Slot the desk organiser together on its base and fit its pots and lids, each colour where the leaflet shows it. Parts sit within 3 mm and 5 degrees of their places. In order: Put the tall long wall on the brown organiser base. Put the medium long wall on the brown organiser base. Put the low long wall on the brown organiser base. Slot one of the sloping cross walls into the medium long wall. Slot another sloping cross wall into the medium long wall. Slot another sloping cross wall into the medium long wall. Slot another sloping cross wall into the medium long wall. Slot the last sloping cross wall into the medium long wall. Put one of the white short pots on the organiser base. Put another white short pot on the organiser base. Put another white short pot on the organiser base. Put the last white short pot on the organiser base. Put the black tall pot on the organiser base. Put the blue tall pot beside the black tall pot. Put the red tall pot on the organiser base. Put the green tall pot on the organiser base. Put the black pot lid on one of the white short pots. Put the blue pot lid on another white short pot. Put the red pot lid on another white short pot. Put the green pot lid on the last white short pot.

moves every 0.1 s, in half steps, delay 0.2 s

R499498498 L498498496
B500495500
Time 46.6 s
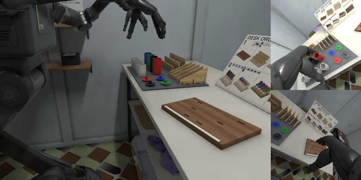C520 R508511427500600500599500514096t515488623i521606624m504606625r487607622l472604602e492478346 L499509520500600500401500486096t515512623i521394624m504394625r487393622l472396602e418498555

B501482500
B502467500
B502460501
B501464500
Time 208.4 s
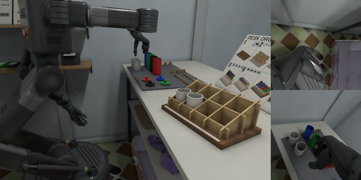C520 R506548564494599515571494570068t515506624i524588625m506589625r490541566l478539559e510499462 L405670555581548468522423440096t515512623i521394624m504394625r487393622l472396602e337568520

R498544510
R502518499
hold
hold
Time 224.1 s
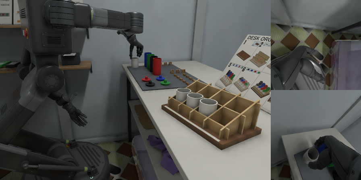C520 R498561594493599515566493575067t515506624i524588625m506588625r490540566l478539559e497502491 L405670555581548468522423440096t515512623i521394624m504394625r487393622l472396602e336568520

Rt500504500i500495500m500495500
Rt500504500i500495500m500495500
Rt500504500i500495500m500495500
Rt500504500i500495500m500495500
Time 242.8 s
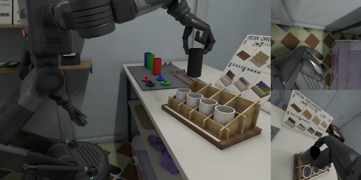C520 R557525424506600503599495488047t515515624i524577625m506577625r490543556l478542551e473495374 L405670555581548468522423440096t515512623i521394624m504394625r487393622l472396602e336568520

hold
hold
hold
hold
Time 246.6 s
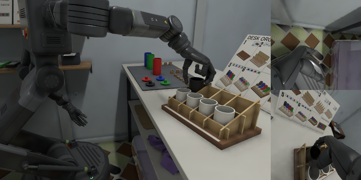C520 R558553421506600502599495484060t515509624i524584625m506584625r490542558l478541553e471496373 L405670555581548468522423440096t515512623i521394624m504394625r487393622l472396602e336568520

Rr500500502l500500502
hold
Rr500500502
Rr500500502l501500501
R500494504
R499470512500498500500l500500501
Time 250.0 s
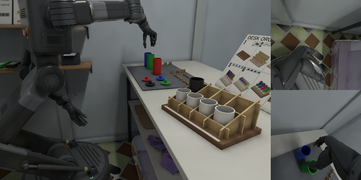C520 R523540595504600504568494573067t515506624i524588625m506588625r490541565l478539559e495487494 L405670555581548468522423440096t515512623i521394624m504394625r487393622l472396602e336568520

R505530502
hold
hold
hold
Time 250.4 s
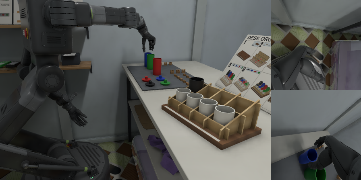C520 R522548600504600505566494575067t515506624i524588625m506588625r490541565l478539559e488495502 L405670555581548468522423440096t515512623i521394624m504394625r487393622l472396602e336568520

hold
hold
R502496495
R503496492
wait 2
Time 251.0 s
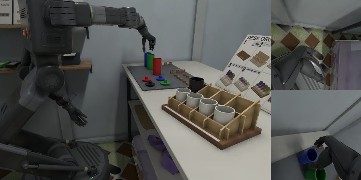C520 R522548600504600505566494575067t515506624i524588625m506588625r490541565l478539559e489495502 L405670555581548468522423440096t515512623i521394624m504394625r487393622l472396602e336568520

hold
R500512500
R499524498
R499532498e497530499
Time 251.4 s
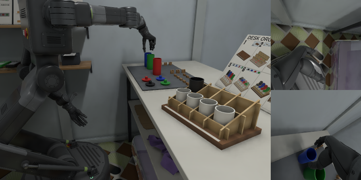C520 R523548599504600505566493575067t515506624i524588625m506588625r490541565l478539559e489494501 L405670555581548468522423440096t515512623i521394624m504394625r487393622l472396602e336568520

R499530498t500503500i500497500m500497500
R499524498t500505500i500495500m500495500
R500510500t500505500i500495500m500495500
R502502499t500505500i500495500m500495500
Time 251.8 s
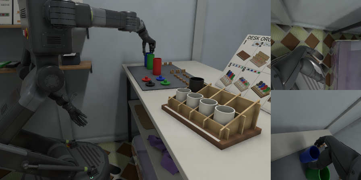C520 R522555599504600505566494575065t515507624i524586625m506587625r490541565l478539559e489499501 L405670555581548468522423440096t515512623i521394624m504394625r487393622l472396602e336568520

Rt500504500i500495500m500495500
R501498497t500504500i500495500m500495500
Rt500504500i500495500m500495500
Rt500504500i500495500m500495500
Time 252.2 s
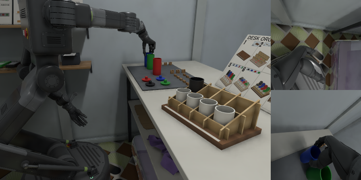C520 R522556599504600505566494575052t515512624i524580625m506580625r490541565l478539559e488500502 L405670555581548468522423440096t515512623i521394624m504394625r487393622l472396602e336568520

Rt500502500i500499500m500499500
Rt501508499i499498499m500498499r500500499l501500499
R501496497t501514498i499495499m500496498r500500497l501500497
R501486497t501515498i499493499m500494498
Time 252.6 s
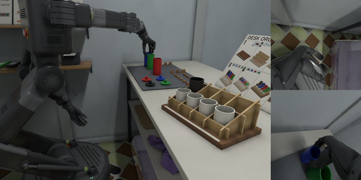C520 R522556599504600505566493575050t515513625i524578626m506578625r490541565l478539559e488500501 L405670555581548468522423440096t515512623i521394624m504394625r487393622l472396602e336568520

R499474498t500515498i499491499m500492499r500500497
R499468498r500500497l500500498
R499468498l500500498
Rr500500497l501501498
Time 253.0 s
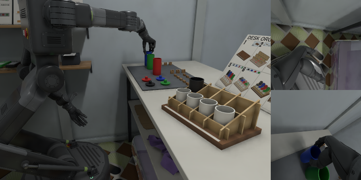C520 R522553599504600505566493575047t515515624i524577625m506577625r490541562l479539556e489499501 L405670555581548468522423440096t515512623i521394624m504394625r487393622l472396602e336568520

R500490500t501515498l501501498
Rr500501497l500501498
hold
Rl500500498
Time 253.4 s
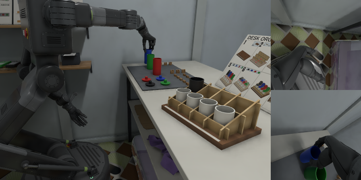C520 R522549599504600505566494575047t515515624i524577625m506577625r490541559l479540554e489497501 L405670555581548468522423440096t515512623i521394624m504394625r487393622l472396602e336568520

Rr499501498l500501498
hold
R499498498
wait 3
R499466498
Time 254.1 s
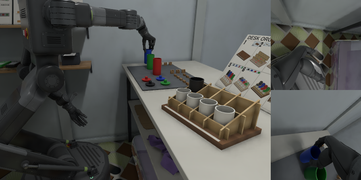C520 R522549599504600505566493575047t515515624i524577625m506577625r490542556l478542551e489497501 L405670555581548468522423440096t515512623i521394624m504394625r487393622l472396602e336568520

R501430497
R502390490
R506380473500504500500e519434474
R515406432500510500500e549440434
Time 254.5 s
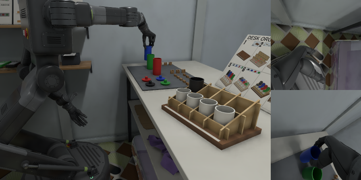C520 R522541599504600505566493575047t515515624i524577625m506577625r490542556l478542551e490494501 L405670555581548468522423440096t515512623i521394624m504394625r487393622l472396602e336568520

R523450391500516500500e572462396
R531484363500520500500e575482374
R532490356498520501500e562488369
R531494355498520501500e548490373
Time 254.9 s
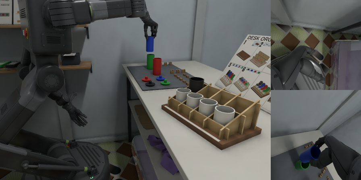C520 R526525584506600505572492569047t515515624i524577625m506577625r490542556l478542551e499483488 L405670555581548468522423440096t515512623i521394624m504394625r487393622l472396602e336568520

R530494357499522503500e536490374
R530494357499522503500
R529494355496522502500
R530494357496520502500
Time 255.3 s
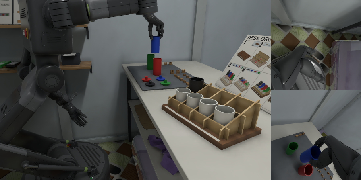C520 R532523555506600505581492558047t515515624i524577625m506577625r490542556l478542551e510481462 L406670555581548468522423440096t515512623i521394624m504394625r487393622l472396602e336568520

R533494358498522501500e496498379
R533494358498522501500
R530494357498522501500
R530492357498520501500
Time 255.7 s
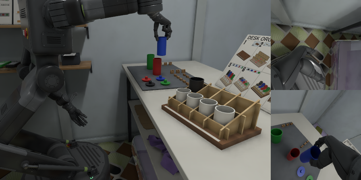C520 R538522526507600503589493545047t515515624i524577625m506577625r490542556l478542551e511481437 L406670555581548468522423440096t515512623i521394624m504394625r487393622l472396602e336568520

R531494359498520501500
R530494362498522501500
R530492362496522502500e452510403
R530492362496522502500e446512408
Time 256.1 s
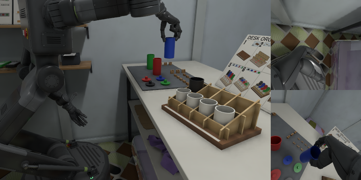C520 R545521496507600502595493531047t515515624i524577625m506577625r490542556l478542551e506483413 L405670555581548468522423440096t515512623i521394624m504394625r487393622l472396602e336568520

R531492363498520501500e443516416
R532492361498522501500
R531492363498522501500
R530492362498522501500
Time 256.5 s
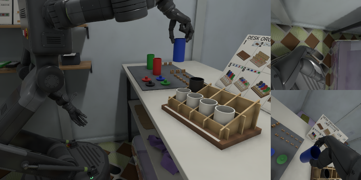C520 R551519467506600500598494516047t515515624i524577625m506577625r490542556l478542551e495487393 L405670555581548468522423440096t515512623i521394624m504394625r487393622l472396602e336568520

R531492363500520500500
R533492363499520498500
R531492363497520499500
R531496363498522501500
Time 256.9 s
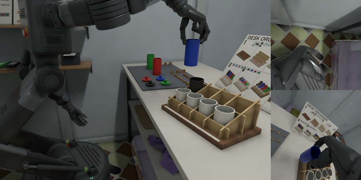C520 R557518438506600499600494501047t515515624i524577625m506577625r490542556l478542551e482491381 L405670555581548468522423440096t515512623i521394624m504394625r487393622l472396602e336568520

R530504371498522501500e465514476
R521528410497514499500e472514482
R510552454497508499500e476510486
R504542489e487504490
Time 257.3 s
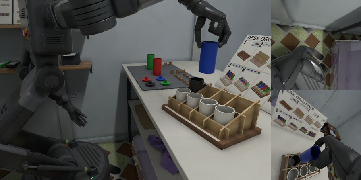C520 R563519410505600498599494487047t515515624i524577625m506577625r490542556l478542551e474493374 L405670555581548468522423440096t515512623i521394624m504394625r487393622l472396602e336568520

R501518502e494502496
Re497500497
R500498504500500500500
hold
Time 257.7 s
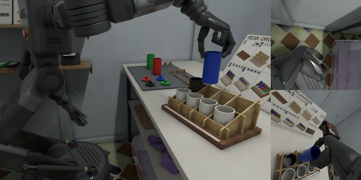C520 R564526407506600497599494485047t515515624i524577625m506577625r490542556l478542551e471495373 L405670555581548468522423440096t515512623i521394624m504394625r487393622l472396602e336568520

R502506504
R501518506
R501530506
R500536504
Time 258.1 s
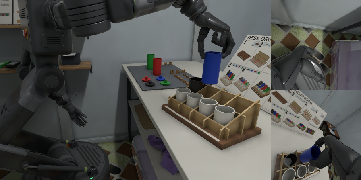C520 R564527407506600497599494485047t515515624i524577625m506577625r490542556l478542551e471495373 L405670555581548468522423440096t515512623i521394624m504394625r487393622l472396602e336568520

R499540503t502515498i500493499m500492498r500501500
R500542500
R501542502
R501542502
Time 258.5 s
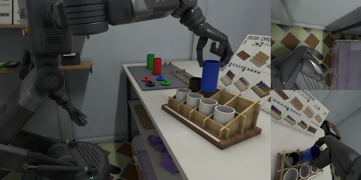C520 R564535407506600497599494485047t515515624i524577625m506577625r490542556l478542551e470494372 L405670555581548468522423440096t515512623i521394624m504394625r487393622l472396602e336568520

R500540504e498506496
R499540503e502506499
R499540503e502502499
R501540502e504498500
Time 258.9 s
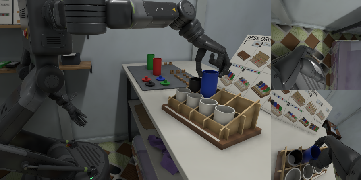C520 R564544407506600497599494485047t515515624i524577625m506577625r490543556l478542551e469495372 L405670555581548468522423440096t515512623i521394624m504394625r487393622l472396602e336568520

R502536504e503500501
R502528504
R499516503
R499506503
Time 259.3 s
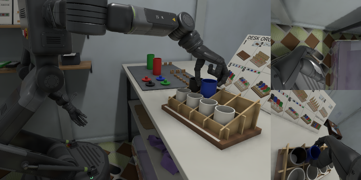C520 R564552407506600497599494485047t516515624i524577625m506577625r490543556l478542551e470495372 L405670555581548468522423440096t515512623i521394624m504394625r487393622l472396602e336568520

hold
hold
Rt500508499i499496500m500496499
Rt500501500i500499500m500499500
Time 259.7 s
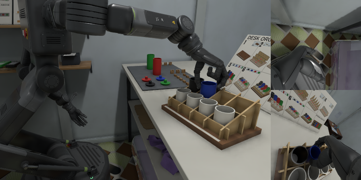C520 R564553407506600497599494485047t515515624i524577625m506577625r490543556l478542551e470495372 L405670555581548468522423440096t515512623i521394624m504394625r487393622l472396602e336568520

Rt500499500i500501500m500501500
Rt500499500i500502500m500502500
Rt500498500i500502500m500502500
Rt500497500i500503500m500503500
Rt500494500i500506500m500506500r500498502l500499501
Rt500496500r500499504l501498505
Ri499503500r500497505l500499504
